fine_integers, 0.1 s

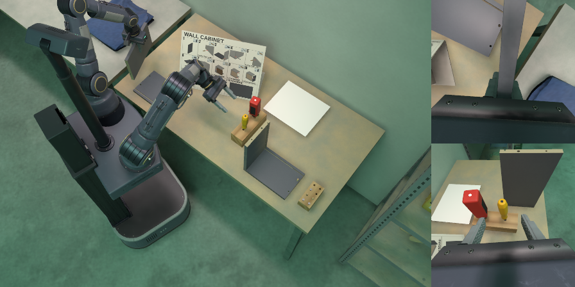R 526 -189 244, 33 -69 -64, -90 -43 0, 70. L 363 374 179, -1 -1 -100, -61 79 0, 16. Base. Camera -58 -1059 1924, 22 39 -89, 83 -56 -4
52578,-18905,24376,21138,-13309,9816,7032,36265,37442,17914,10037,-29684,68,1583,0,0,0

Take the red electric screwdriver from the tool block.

52504,-19037,24383,21153,-13320,9824,7032,36218,37337,18103,10035,-29698,37,0,541,133,137
